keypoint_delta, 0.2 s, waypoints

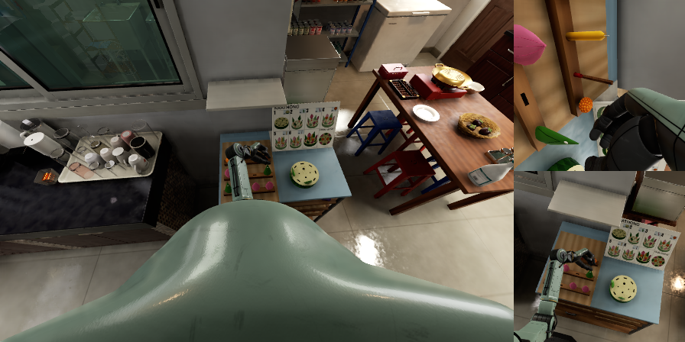R 59 809 546, 79 61 -10, -11 29 95, 23, tips 19 35 149, 31 77 150, 8 77 150, -14 48 80. Camera 952, 0 86 50, 100 0 0

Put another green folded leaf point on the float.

R497510500499499491501502500t500500500r500500500
